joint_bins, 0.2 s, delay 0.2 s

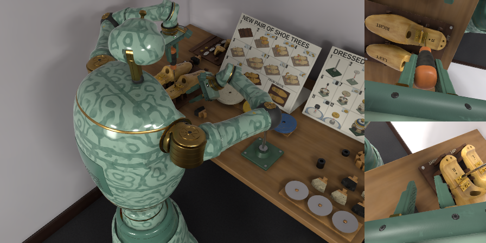R joints 89 12 -93 86 -70 70 -132, 376 116 960, -51 59 -62, 31 80 51, 33. L joints 100 57 -68 123 157 -140 -141, 395 250 1082, -1 -1 -100, -99 -13 1, 29. Torso joints 298. Base. Camera -345 -805 1982, 41 57 -71, 77 -63 -6

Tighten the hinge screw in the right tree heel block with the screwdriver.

128 128 128 128 128 128 128 76 145 129 108 128 122 142 202 44 128 128 128 128
